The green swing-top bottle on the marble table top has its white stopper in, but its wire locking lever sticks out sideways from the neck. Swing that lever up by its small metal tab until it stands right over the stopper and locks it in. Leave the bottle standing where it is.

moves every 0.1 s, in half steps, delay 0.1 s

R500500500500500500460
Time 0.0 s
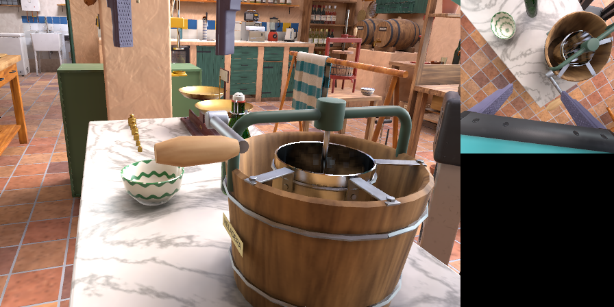C520 R485510358500600500589500455128e507448365

R504500514495500501460
R509500533488498505460
R514502556484498507500
R519504571482498508500
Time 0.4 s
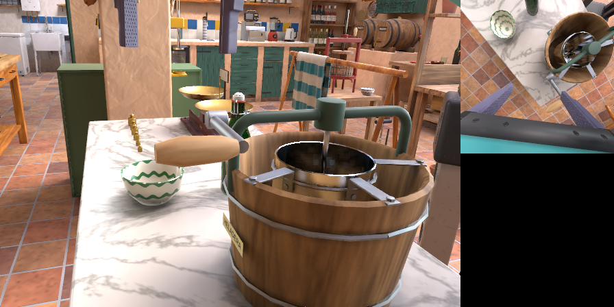C520 R486510363498600494590499456116e509448370

R523506585482498508460
R526506596482498508460
R527508601482496508460
R529512602482496508460
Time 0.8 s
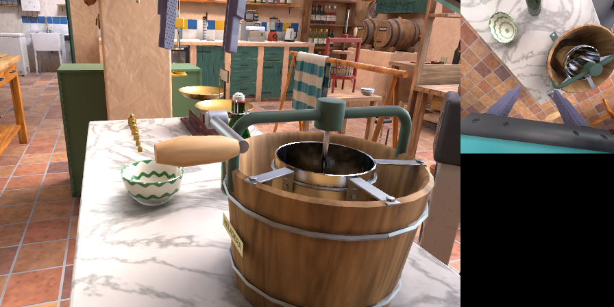C520 R491511382492598480590499457087e518451395

R527514601482498508460
R527516601483498506477
R527518601483498506500
R527518601483498506500
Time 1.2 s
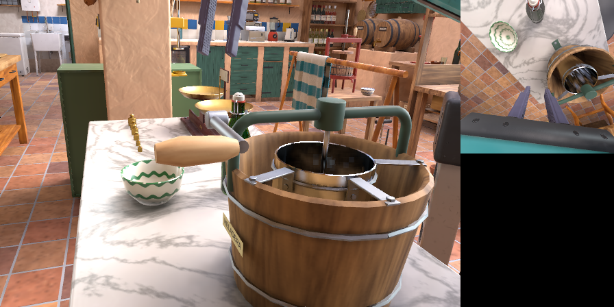C520 R497514404487593466592498460033e528457422

R527520601482498508500
R527522601482498508500
R525524600484498507500
R525526600484498507500
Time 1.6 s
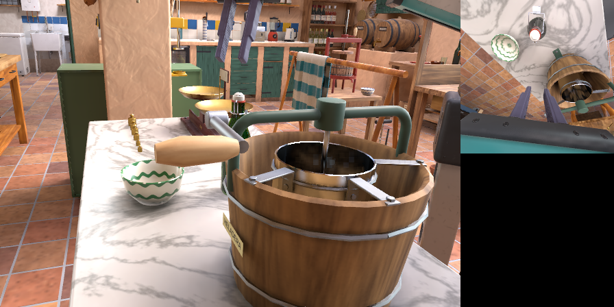C520 R503519426482587453592498461033e537465449

R526528598483498506500
R526530598483496506500
R526534598483496506500
R526536596482498508500
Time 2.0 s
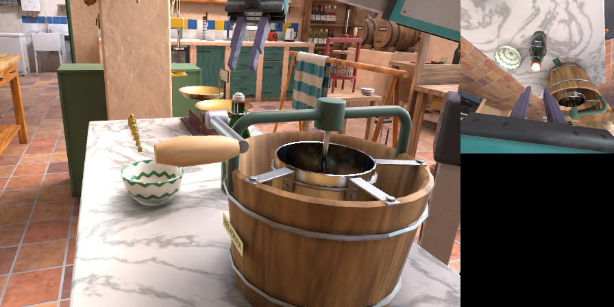C520 R508525447479579442593498464033e544474474

R523536592482498508500
R523540585484498507500
R520542574484498507500
R515544562483498506500
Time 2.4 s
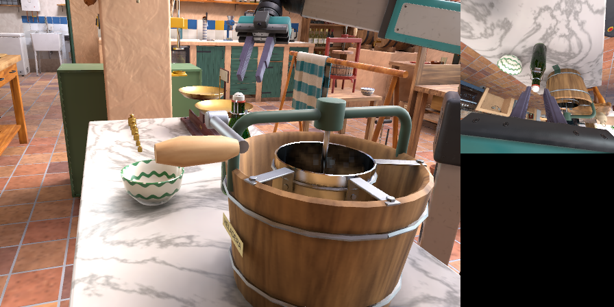C520 R514533467476569431594499465033e550487498

R511544545483498506500
R504548525483498506500
R498542503483498509500
R494532487483498509500
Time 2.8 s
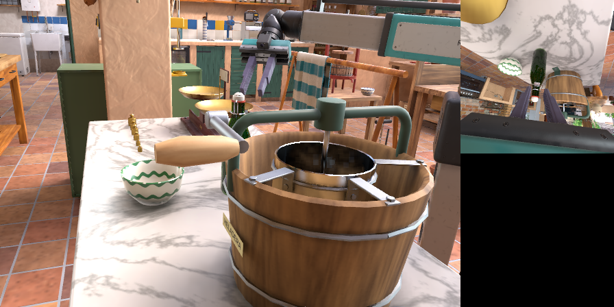C520 R515543475474557422595499467033e553502513

R496520484488498505500
R496508491
hold
R500500500500500500500
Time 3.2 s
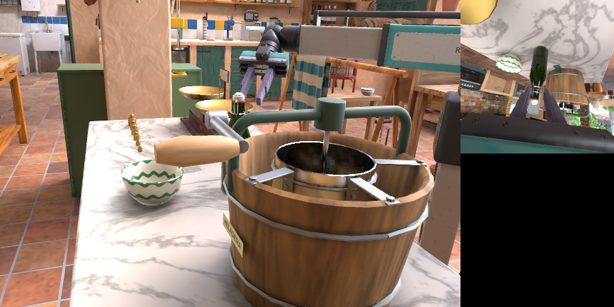C520 R514547473473550418595500468033e553511514

hold
R496506486
R489516468
R485524459
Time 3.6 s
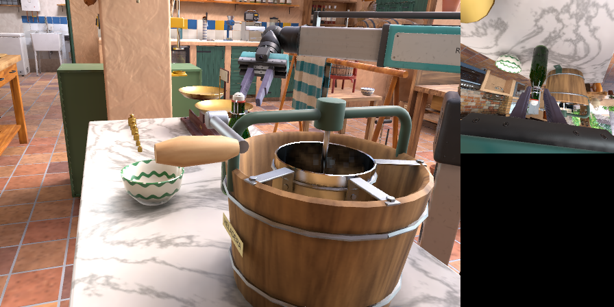C520 R514548471473550418595500469033e553512513

R486524460
R491516472
R496506486
hold
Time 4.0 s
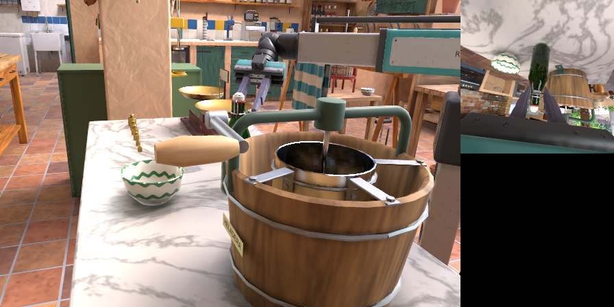C520 R511552463473550418595500469033e550516506

hold
R500500500500500500466
hold
hold
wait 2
